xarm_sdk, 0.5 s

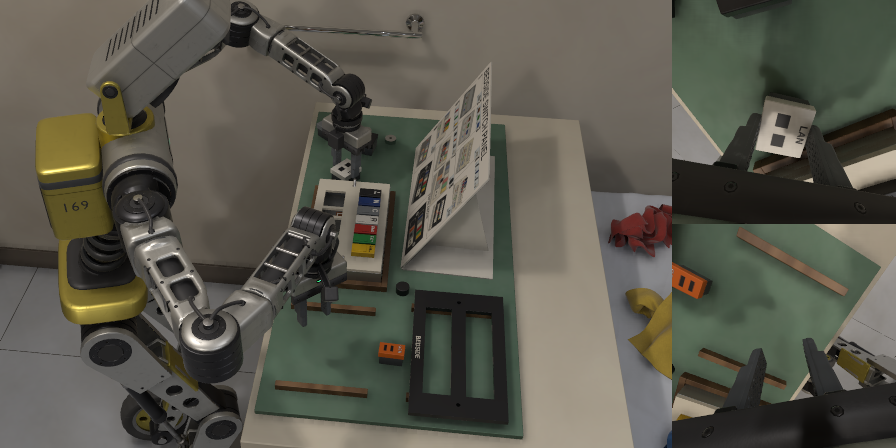R 319 -300 131, 0 0 -100, -94 -34 0, 40. L 505 196 52, 0 0 -100, 53 -85 0, 47. Base. Camera 99 -1337 1311, 18 72 -67, 97 -24 1
right.set_servo_cartesian([319.5, -299.9, 131.0, 179.9, -0.1, -69.9])
right.set_gripper_position(308)
left.set_servo_cartesian([505.1, 195.9, 52.4, -180.0, -0.1, 31.7])
left.set_gripper_position(363)
base.move(0.0, 0.0, 0.0)

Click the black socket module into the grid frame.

right.set_servo_cartesian([319.4, -299.9, 131.0, 179.9, -0.1, -70.0])
left.set_servo_cartesian([501.5, 188.2, 91.7, -180.0, -0.1, 32.7])
left.set_gripper_position(283)
